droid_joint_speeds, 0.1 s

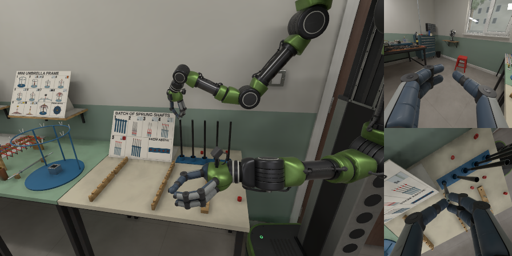R joints 4 29 87 -20 -87 -156, 648 -304 1014, -14 -3 -99, -82 56 10, 0, tips 0 -8 144, 12 9 146, -12 4 145. L joints 12 -13 109 66 -25 26, 604 331 1045, 87 49 -8, 49 -87 -3, 16, tips 0 17 146, 12 -16 147, -12 -16 146. Torso joints 699. Base. Camera 562 679 1364, 1 -92 -40, -100 -1 -2

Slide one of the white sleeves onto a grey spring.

[0.01, -0.01, -0.04, 0.02, 0.04, 0.02, 1.00, 0.000, 0.000, 0.000, 0.000, 0.000, 0.000, 0.000, 0.000, 0.000, 0.00, 0.00, 0.00, 0.00, 0.00, 0.00, 0.87, 0.000, 0.000, 0.000, 0.000, 0.000, 0.000, 0.000, 0.000, 0.000, 0.000, 0.000, 0.000, 0.00]
